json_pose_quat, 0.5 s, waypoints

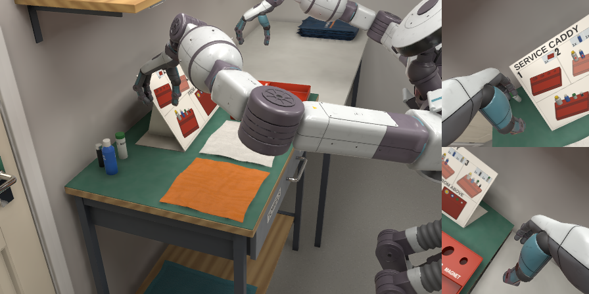R 782 -562 192, 0 0 -100, 100 7 0, 86, tips 22 4 154, 30 111 155, 6 111 154. L 907 106 209, -1 0 -100, -100 -1 1, 66, tips 21 -15 153, 30 -101 154, 5 -101 154. Base. Camera 329 1274 799, 27 -81 -51, -95 -30 -3
{"right": {"position": [0.782, -0.562, 0.192], "rotation": [0.002, 0.682, 0.732, 0.001], "gripper": 0.086, "thumb": [0.022, 0.004, 0.154], "index": [0.030, 0.111, 0.155], "middle": [0.006, 0.111, 0.154]}, "left": {"position": [0.907, 0.106, 0.209], "rotation": [0.004, 0.709, -0.705, -0.002], "gripper": 0.066, "thumb": [0.021, -0.015, 0.153], "index": [0.030, -0.101, 0.154], "middle": [0.005, -0.101, 0.154]}, "base": [0.000, 0.000, 0.000]}

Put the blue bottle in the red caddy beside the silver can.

{"right": {"gripper": 0.087}, "left": {"position": [1.043, 0.238, 0.150], "rotation": [0.002, 0.826, -0.564, -0.001]}}
